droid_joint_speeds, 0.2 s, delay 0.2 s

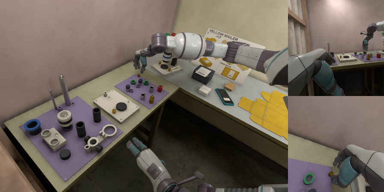R joints 65 67 -42 105 38 -77 68, 728 -503 66, 0 0 -100, 82 -57 0, 35, tips 21 30 153, 34 85 155, 9 86 154. L joints 1 12 -12 141 28 -42 9, 458 18 31, 32 -60 -73, -89 9 -46, 119, tips 21 14 152, 30 -130 154, 6 -130 154. Torso joints 420. Base. Camera 402 366 636, 22 -72 -65, -91 -39 13

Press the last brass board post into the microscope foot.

[-0.10, -0.04, -0.03, -0.03, -0.17, 0.08, 0.11, 0.71, 0.000, 0.000, 0.000, 0.000, 0.000, 0.000, 0.000, 0.000, 0.000, 0.00, 0.00, 0.00, 0.00, 0.00, 0.00, 0.00, 0.00, 0.000, 0.000, 0.000, 0.000, 0.000, 0.000, 0.000, 0.000, 0.000, 0.000, 0.000, 0.000, 0.00]
